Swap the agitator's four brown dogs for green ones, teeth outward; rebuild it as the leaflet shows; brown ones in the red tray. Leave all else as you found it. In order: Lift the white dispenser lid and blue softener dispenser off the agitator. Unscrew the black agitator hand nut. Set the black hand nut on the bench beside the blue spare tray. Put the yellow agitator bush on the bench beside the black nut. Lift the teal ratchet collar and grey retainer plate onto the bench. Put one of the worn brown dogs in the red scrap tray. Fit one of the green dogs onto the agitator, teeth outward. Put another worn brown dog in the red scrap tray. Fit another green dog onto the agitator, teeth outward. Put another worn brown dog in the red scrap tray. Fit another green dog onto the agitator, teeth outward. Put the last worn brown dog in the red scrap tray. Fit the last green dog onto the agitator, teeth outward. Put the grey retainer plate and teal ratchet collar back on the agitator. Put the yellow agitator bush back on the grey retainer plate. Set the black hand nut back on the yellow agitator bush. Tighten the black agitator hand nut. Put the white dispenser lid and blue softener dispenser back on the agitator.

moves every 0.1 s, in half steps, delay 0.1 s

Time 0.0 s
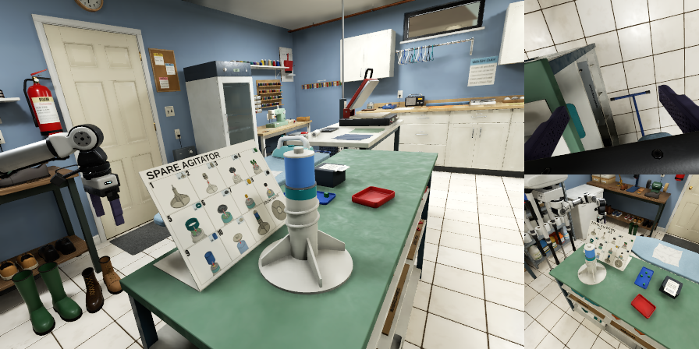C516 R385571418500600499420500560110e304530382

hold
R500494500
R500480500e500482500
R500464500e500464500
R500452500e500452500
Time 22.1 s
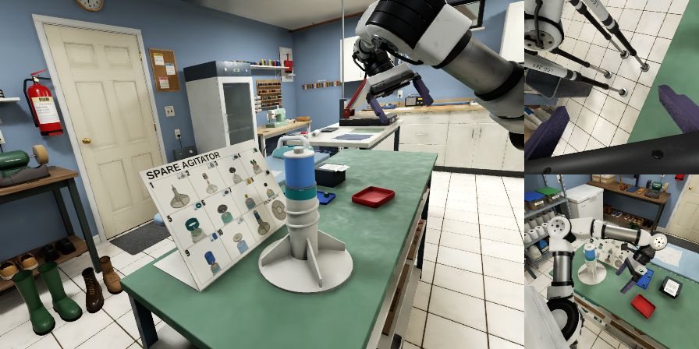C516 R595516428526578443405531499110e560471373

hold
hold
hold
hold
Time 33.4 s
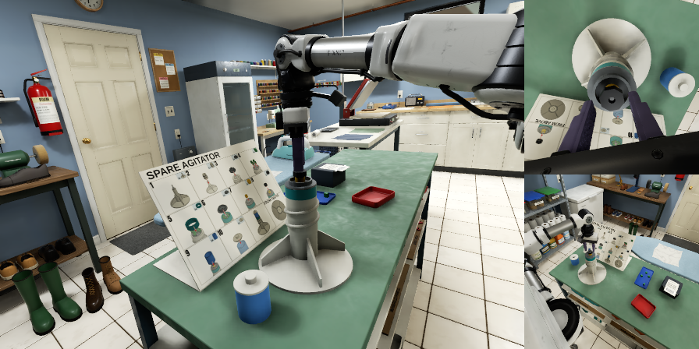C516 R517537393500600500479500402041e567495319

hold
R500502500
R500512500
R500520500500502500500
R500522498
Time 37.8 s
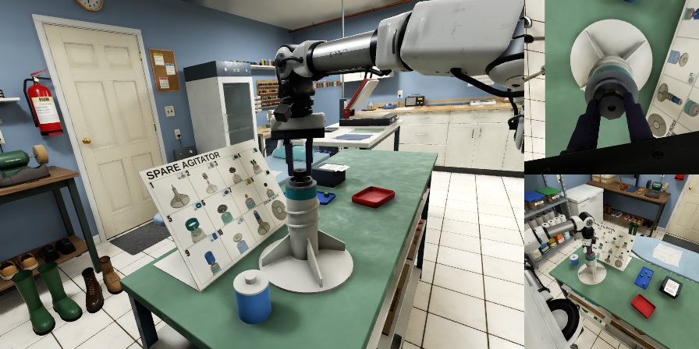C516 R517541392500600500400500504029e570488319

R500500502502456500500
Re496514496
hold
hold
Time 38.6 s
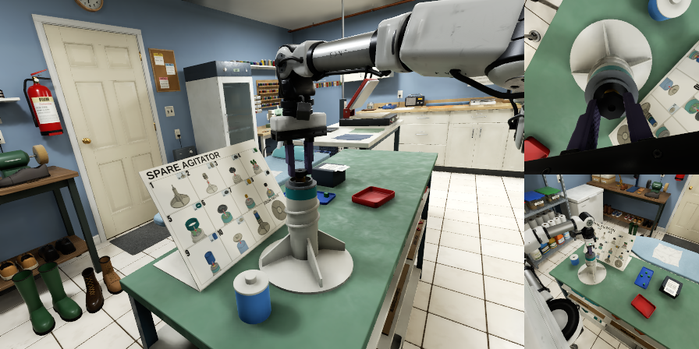C516 R517541392500600499403500477029e569490319

hold
hold
R500500498502506500500
R500500500500532500500
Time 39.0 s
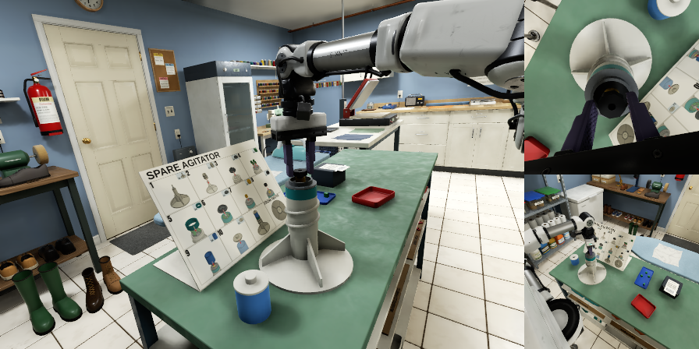C516 R517541393500600500403500477037e569490319

R500500500500564500500
R500500500500596500500
R498500500498614500500
R500500500498622500500e484538501
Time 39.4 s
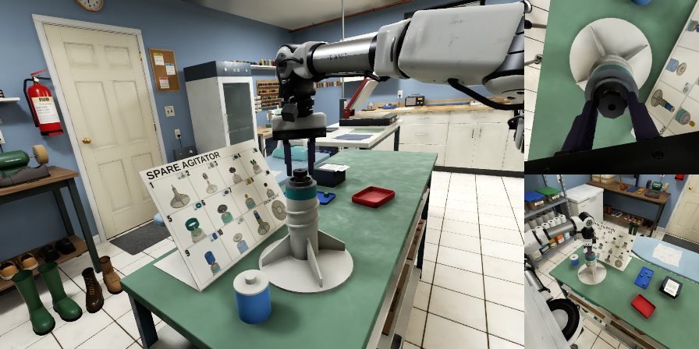C516 R517541393500600501404500529037e568495318

R500500500498624500500
R500502500500624500500e496512500
R500500500500624500500
R500500500498624500500e496510502
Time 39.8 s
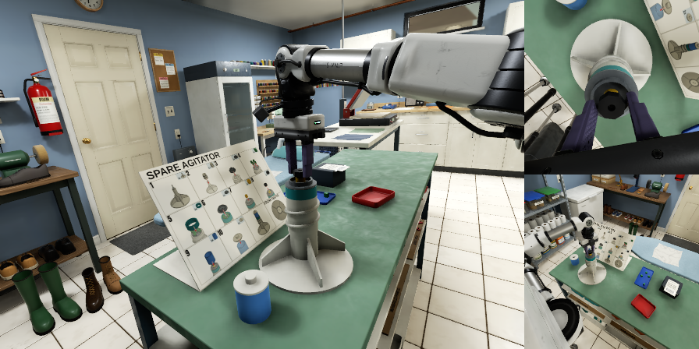C516 R517542393500600500452500588037e566499318

R500500500498624500500e502494500
R500500500500624500500
R500498498500624500500e500500500
R500500500500624500500e502494500
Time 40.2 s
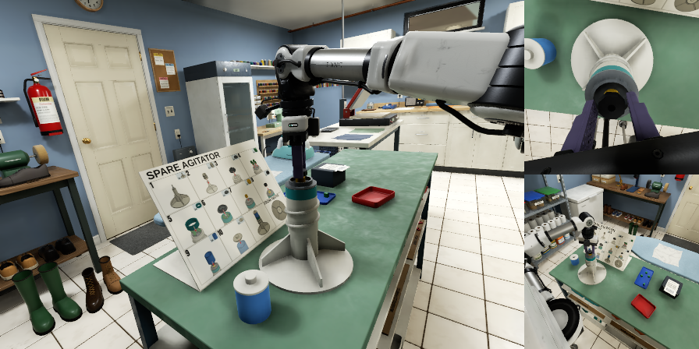C516 R517541393500600500548500588037e566500318

R500502500498624500500
R500500500498624500500e500502500
R500500502500624500500e502496500
R500500500500624500500
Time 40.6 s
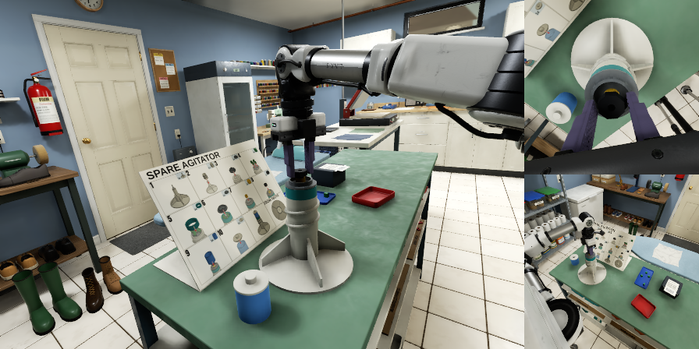C516 R517541393500600500598500518037e566499318

R500500500500624500500e502494500
R500500500498624500500
R498500500498624500500e498506500
R500500500500624500500e502496498
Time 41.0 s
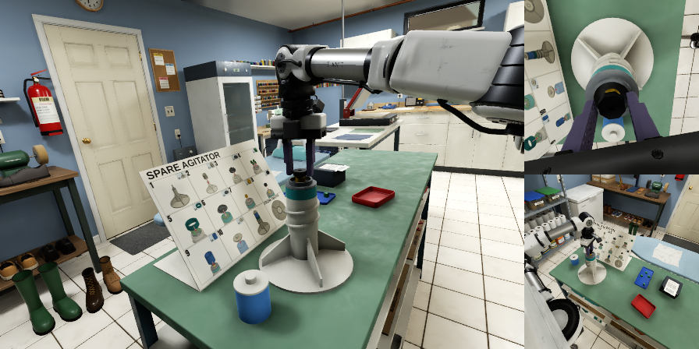C516 R517541393500600500575500434037e566500318

R500500500500624500500
R500500500498624500500e498506500
R500500500498622500500e502494500
R500500500498608500500
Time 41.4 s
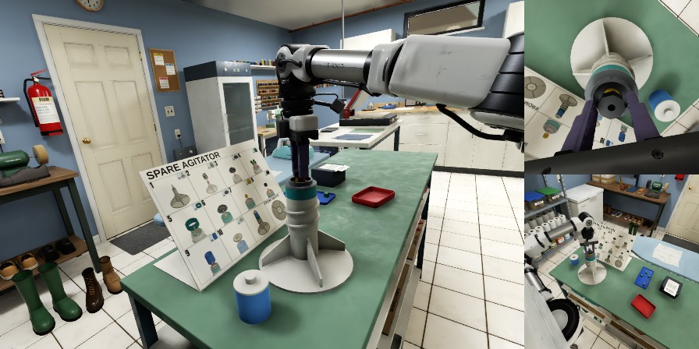C516 R517541393500600500496500400037e566500318

R500500500500586500488
R500500500500550500500
R500500500500518500500
hold
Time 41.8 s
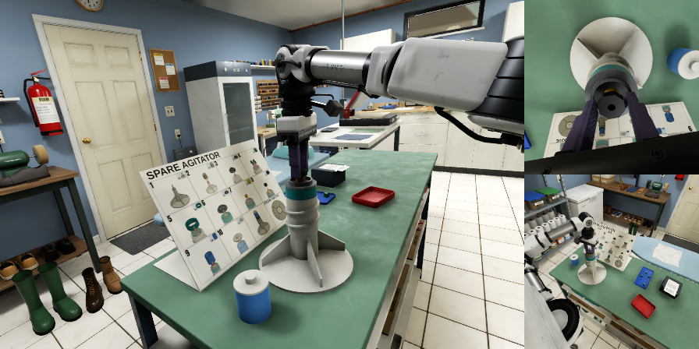C516 R517541393500600500448500415029e565502318

R500500500500496500500
R500500500500472500495
R500500500500444500500e508476501
R500500500500414500500
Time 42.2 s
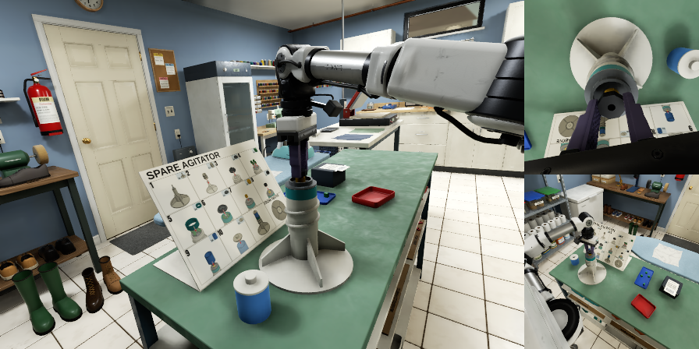C516 R517541393500600500459500409029e566500318

R500500500500394500500
R500500500500386500500
R500500500502384500500
R500500500502384500500
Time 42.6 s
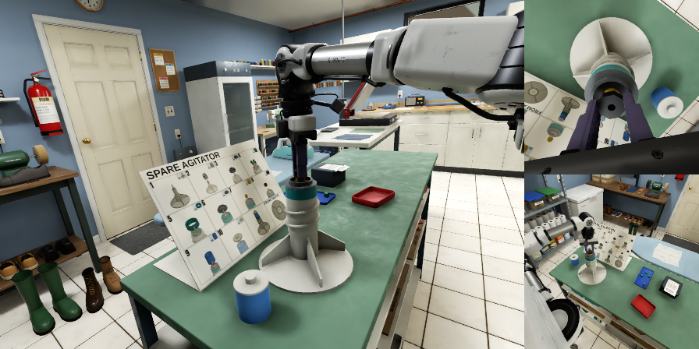C516 R517541393500600500532500405029e568493319

R500500502502384500500
R500500502502384500500e504490500
R500500502502384500500
R500500502502384502500e498506498
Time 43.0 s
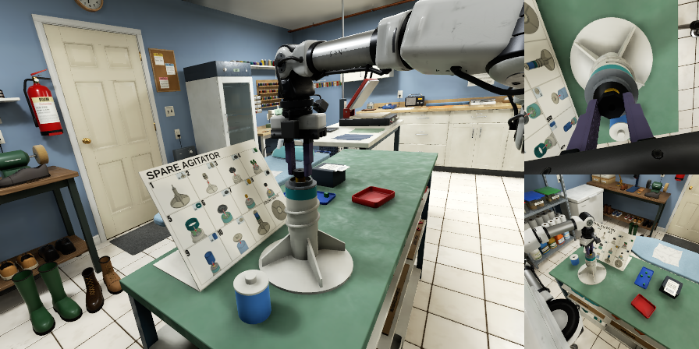C516 R517541392500600499587499451029e569490319

R500500502502382502500e500504498
R500500502502382502500e498508498
R500500502502384502500e500502498
R500500502502384502500e502496500
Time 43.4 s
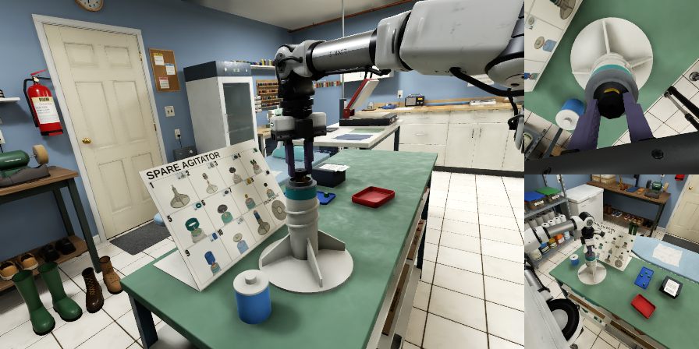C516 R517541392501600499591500542029e569490319

R500500502502384502500e500502498
R500500502502384502500e500504498
R500500502502384500500e498508498
R500500502502384500500
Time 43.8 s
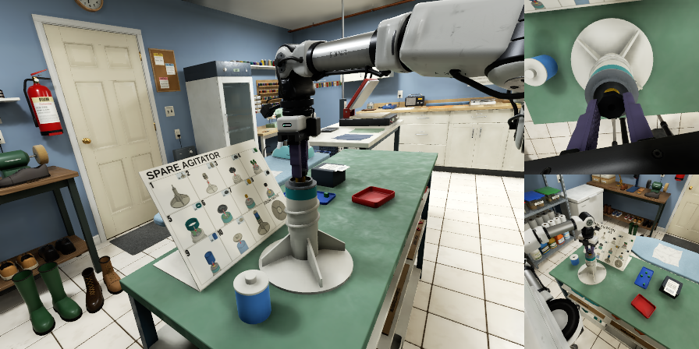C516 R517541393500600500530500595029e569490319

R500500502502384500500e502496500
R500500500502384500500e500502498
R500500500502382500500e496510498
R500500500502382502500e498506498
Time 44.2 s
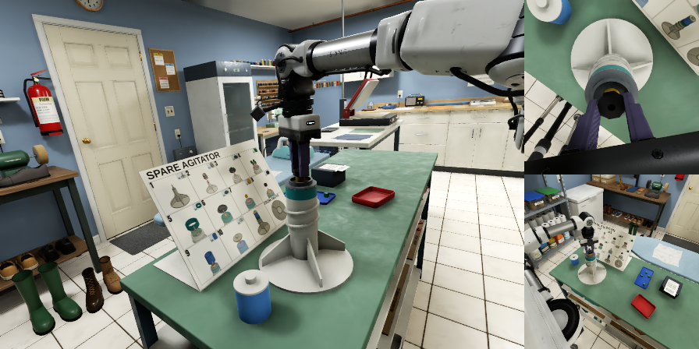C516 R517541393501600500449501586029e569490319

R500500500502384502500e502498500
R500498500502384502500e500504498
R500498500502386500500
R500498500502402500500
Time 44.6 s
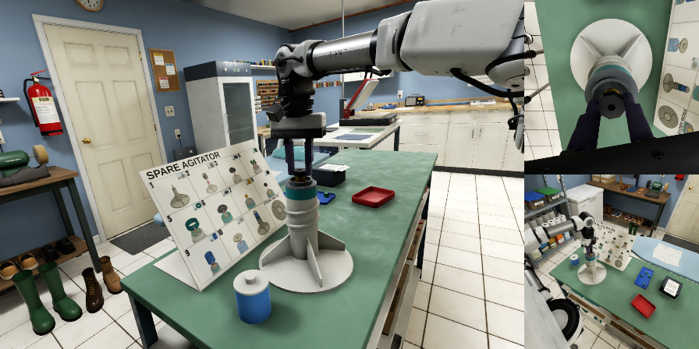C516 R517541393500600500402500520029e569490319

R500500500500424500500
R500500500500456500500
hold
hold
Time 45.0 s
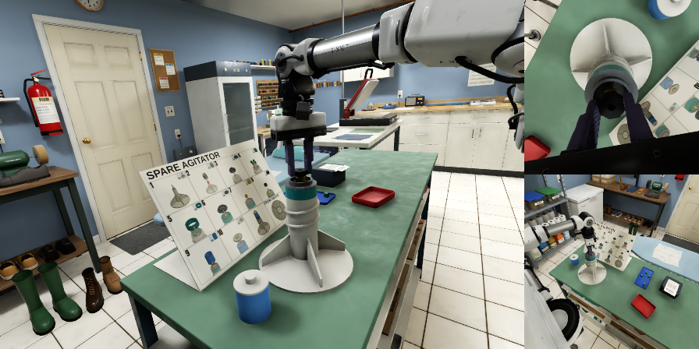C516 R517541393500600500403500474029e571486320

hold
R500500500500500500510
R500500500500500500508
hold
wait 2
